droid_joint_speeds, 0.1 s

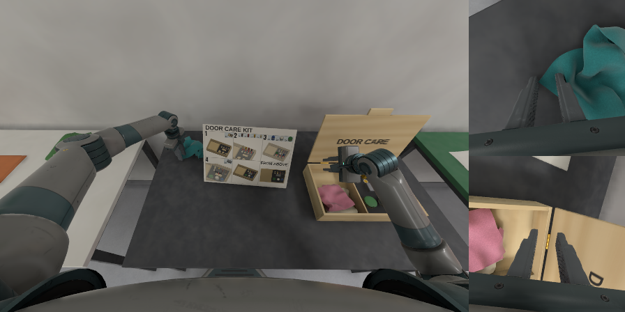R joints 2 42 -1 125 34 -86 114, 552 -409 166, 56 0 -83, 83 0 56, 30. L joints 64 30 -86 56 76 -70 -76, 716 299 20, 0 0 -100, 97 -25 0, 29. Torso joints 852. Base. Head 0 52. Camera 131 -1 770, 61 0 -79, 0 -100 0

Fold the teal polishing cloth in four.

[0.00, 0.00, 0.00, 0.00, 0.00, 0.00, 0.00, 0.76, 0.00, 0.00, 0.00, 0.00, 0.00, 0.00, 0.00, 0.78, 0.000, 0.000, 0.000, 0.00, 0.00, 0.00]
